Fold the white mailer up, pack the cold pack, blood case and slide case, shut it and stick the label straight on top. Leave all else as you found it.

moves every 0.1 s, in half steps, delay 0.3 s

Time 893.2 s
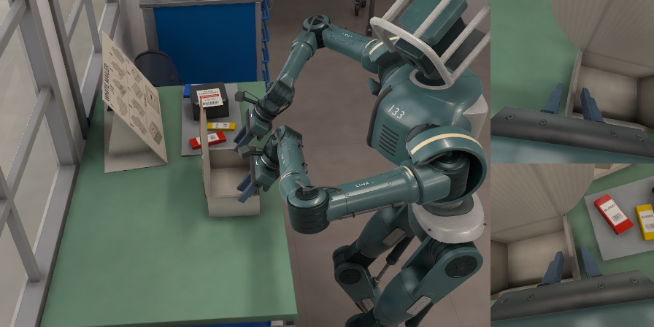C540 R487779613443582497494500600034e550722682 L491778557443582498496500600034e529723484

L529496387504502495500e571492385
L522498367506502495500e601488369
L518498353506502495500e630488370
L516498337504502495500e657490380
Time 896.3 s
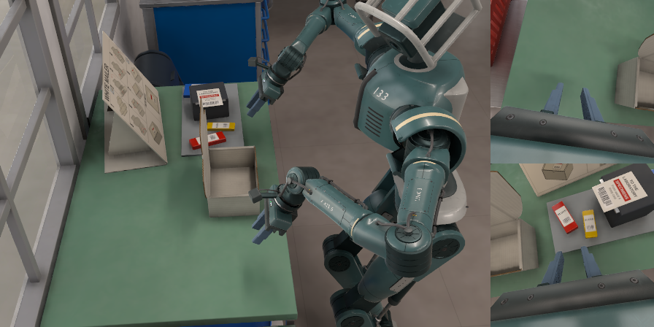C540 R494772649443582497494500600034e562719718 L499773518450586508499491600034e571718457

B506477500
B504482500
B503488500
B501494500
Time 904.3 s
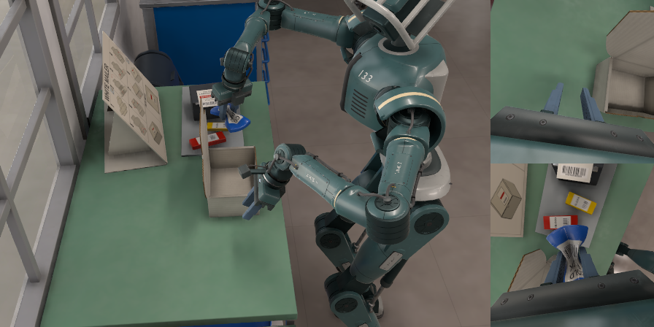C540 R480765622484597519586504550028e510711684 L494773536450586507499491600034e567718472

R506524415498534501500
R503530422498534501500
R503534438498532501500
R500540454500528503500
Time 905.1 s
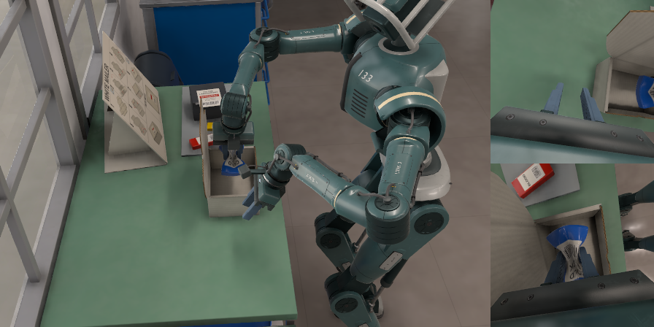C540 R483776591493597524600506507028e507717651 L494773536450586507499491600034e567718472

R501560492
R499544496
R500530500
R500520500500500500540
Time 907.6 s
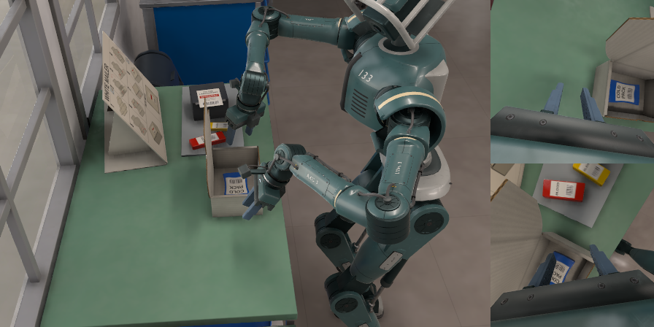C540 R486773619476596514560504580065e511712685 L494773536450586508499491600034e567718472

R435544573505414504500
R436550539504416505500
R446552511504434502500
R459550496502456503500
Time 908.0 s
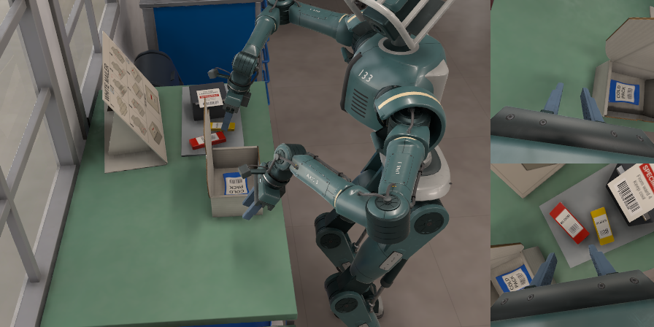C540 R473780641470595498499502600062e523716708 L494773536450586507499491600034e567718472

R478532491501476502500
R493512498
hold
hold
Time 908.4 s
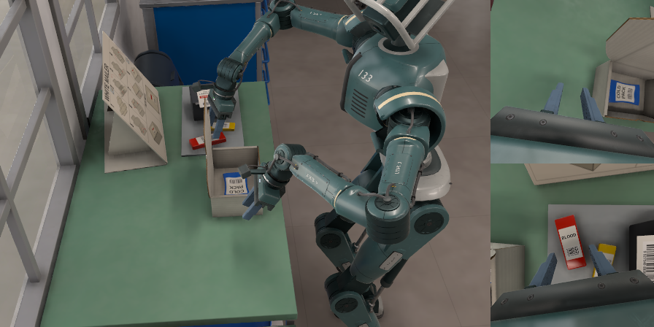C540 R465790642471595489464500593062e523720708 L494773536450586507499491600034e567718472

R498516497501498502497
R495530496
R494532495500498500500
R492524496500500500497
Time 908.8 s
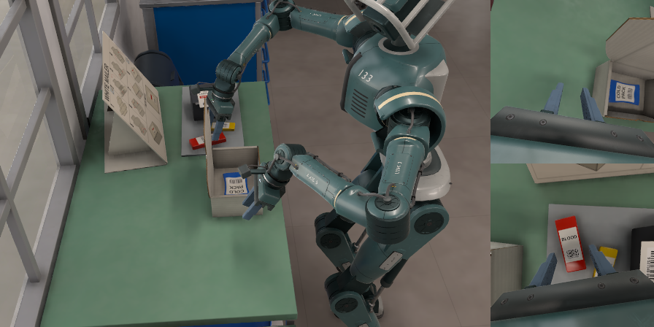C540 R464792641471595488462500593062e522721707 L494773536450586507499491600034e567718472

R496514498
hold
R500500500
R500498500498500501497
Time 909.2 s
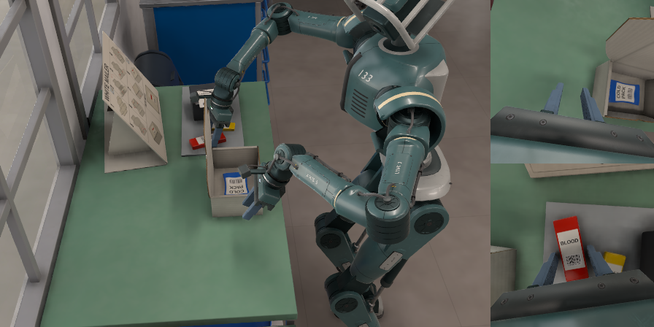C540 R463797641471595489462499592056e521724705 L494773536450586507499491600034e567718472

hold
R500500500500500500497
hold
R500500500500500500497
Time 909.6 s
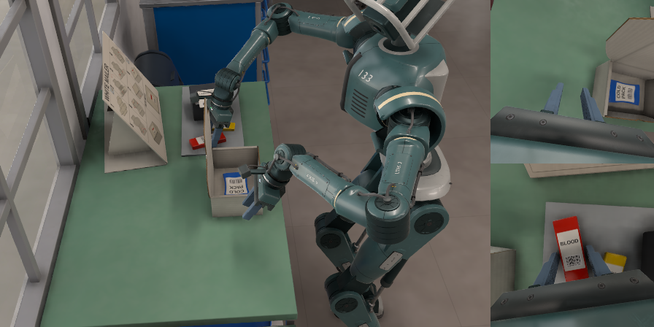C540 R463797641471595488462500592053e522724706 L494773536450586507499491600034e567718472

hold
R500500500500500500497
hold
R500500500500500500497
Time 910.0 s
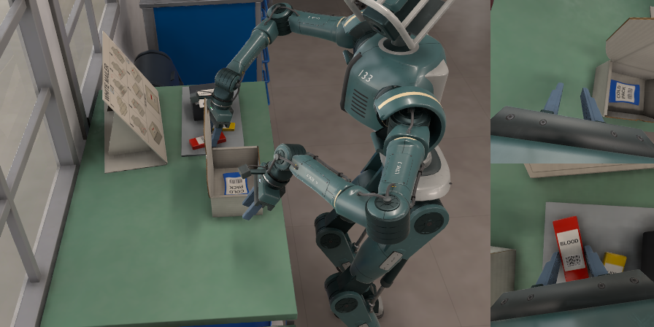C540 R463797641471595488462500592047e521724706 L494773536450586507499491600034e567718472

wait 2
R500492500
R503480500
R516454505
R529438508e517464525
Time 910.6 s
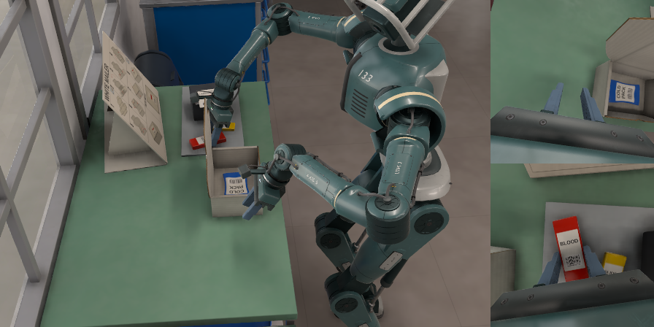C540 R463797641471595488462500592042e522724706 L494773536450586507499491600034e567718472

R520456507
R507486502
hold
hold
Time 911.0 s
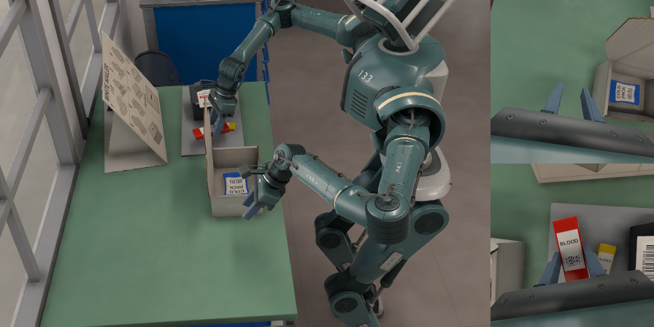C540 R467786642470595488462500592042e524718709 L494773536450586507499491600034e567718472

R530468490499530498500
R560440479497564500500
R572442465497576500500
R569462449497576500500
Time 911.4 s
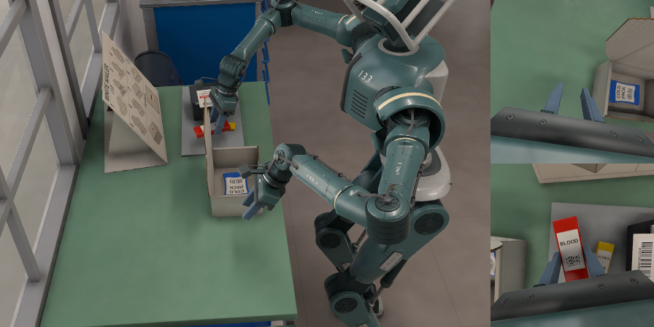C540 R469784641471595490470500596042e524717709 L494773536450586507499491600034e567718472

R561478428497576500500
R550488411497576500500
R536496399497576500500
R523500392497574502500
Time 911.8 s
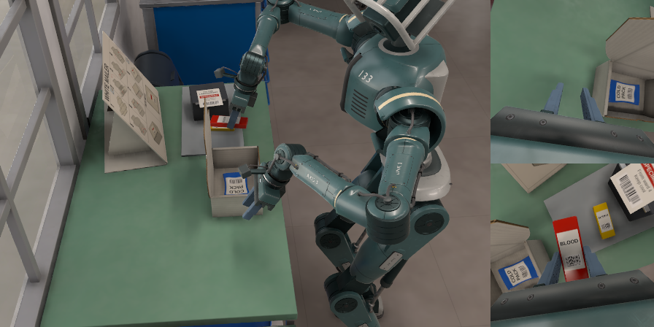C540 R484774630469595507527502596042e517713699 L494773536450586507499491600034e567718472

R508502396497574502500
R499506403497576502500
R490512412497576502500
R489518420497572502500e504504394
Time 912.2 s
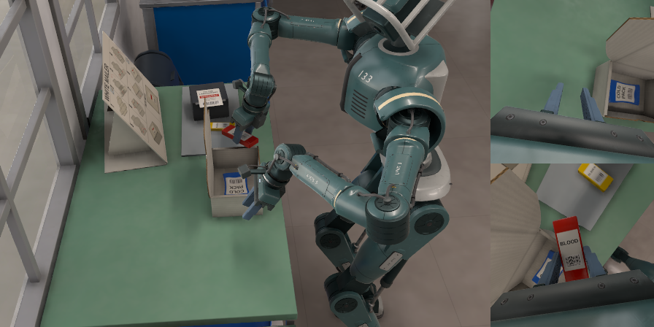C540 R490774607476595521575504566042e507715670 L494773536450586507499491600034e567718472

R489524436497562502500e509498413
R488532451498548504500e512510433
R490552467498528501500
R492566476
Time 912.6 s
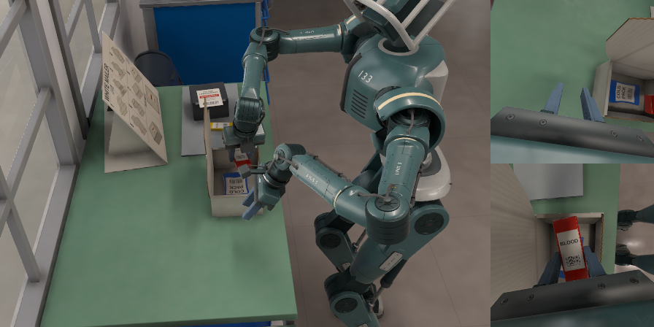C540 R488778589489595530598506517042e508716647 L494773535450586507499491600034e567718472

R493558485
R495544494
R499530498
R498520501498500501513
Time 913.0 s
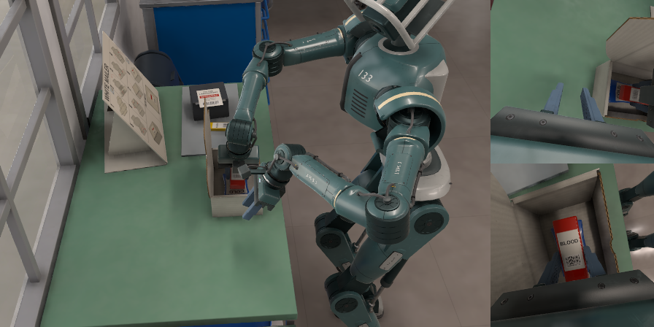C540 R486790584493595531600506505042e510723638 L494773536450586507499491600034e567718472

R498510501
hold
hold
hold
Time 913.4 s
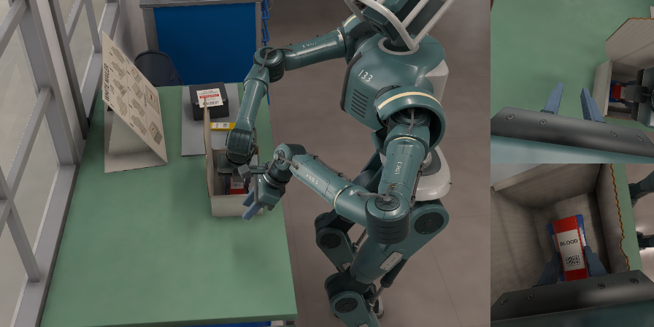C540 R486795584492595530600507505054e510726638 L494773536450586507499491600034e567718472

hold
R504462499
R511426501500498500500
R515418516503486500500
R515426536502472499500
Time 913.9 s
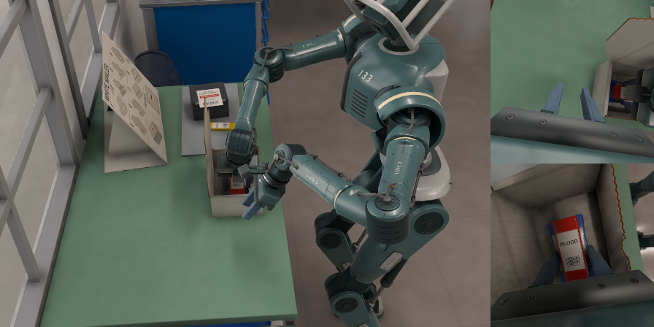C540 R486794584492595530600506505055e510726638 L494773536450586507499491600034e567718472

R514444567502458499500
R514464597503450498503
R503482619505446496500
R491494630505446496500
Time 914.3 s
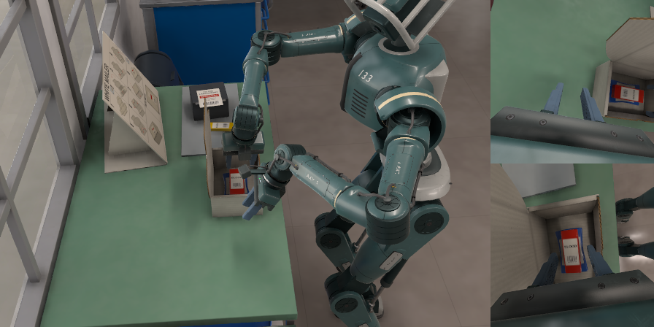C540 R489776592486595529597507525055e507714650 L494773535450586508499491600034e567718472

R489504634504446499500
R495508638504446499497
R497512641504446499500
R497518641504446499500
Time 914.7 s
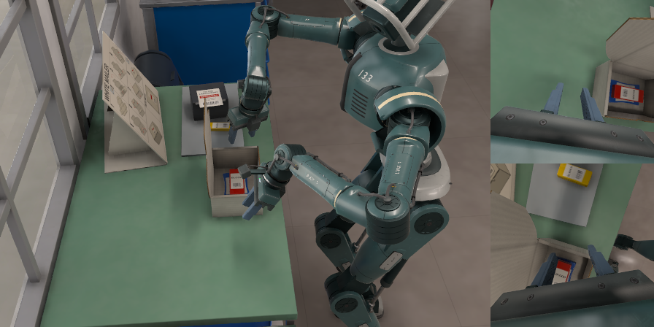C540 R488773619476594523578505562058e510710681 L494773536450586508499491600034e567718472

R493526626504446499500
R486530604504446499500
R470536566504446499500
R457542533504448499500
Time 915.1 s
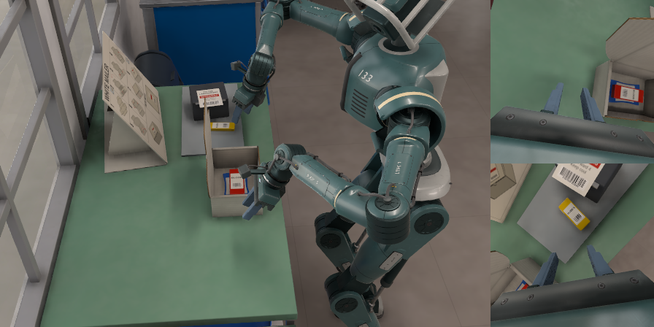C540 R487777649469594513546503589055e527712712 L494773536450586508499491600034e567718472

R454548512503458500500
R461546502503472500500e490512493
R477530500501486502500e489504489
R492512499
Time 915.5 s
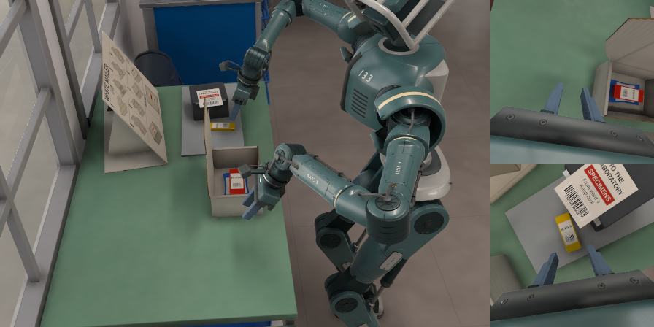C540 R479787659466594503510501599055e535716720 L494773535450586507499491600034e567718472

hold
hold
hold
R494516499502500499497
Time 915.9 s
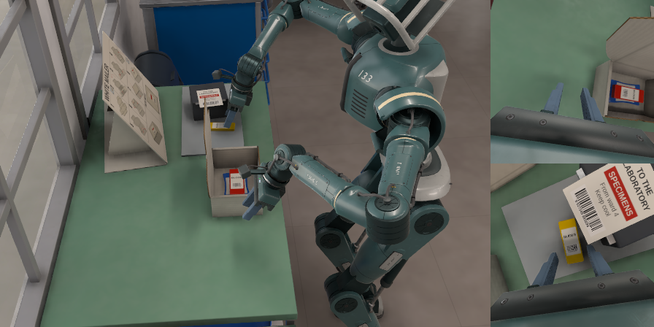C540 R476791659465594501504500600055e534716719 L494773536450586507499491600034e567718472

R488530501
R488530501500500500500
R491524502498500501497
R496514501
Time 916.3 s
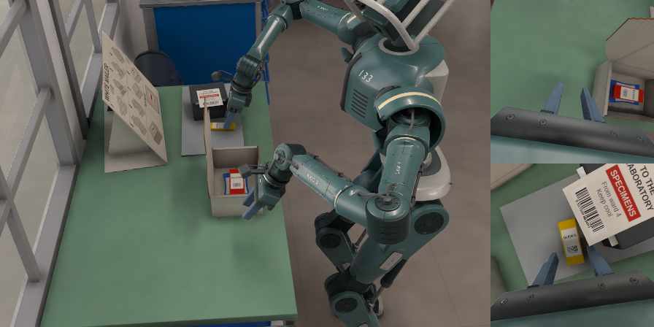C540 R475794659466594502504499600052e532717718 L494773536450586507499491600034e567718472

hold
hold
R502500499500500500497
hold
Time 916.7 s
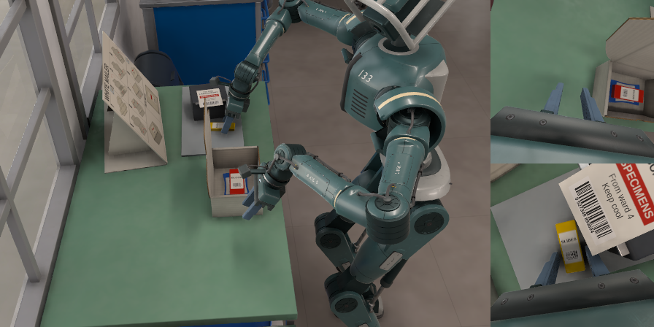C540 R474797659465594501504500600049e532719717 L494773536450586507499491600034e567718472

R500500500500500500497
hold
R500500500500500500497
hold
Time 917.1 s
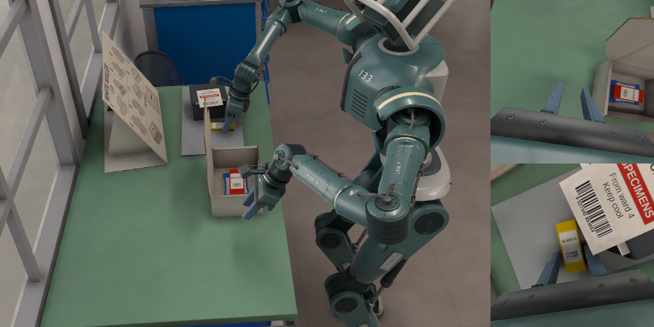C540 R474797659465594501504500600043e532719717 L494773536450586507499491600034e567718472

R500500500500500500497
hold
R500500500500500500497
hold
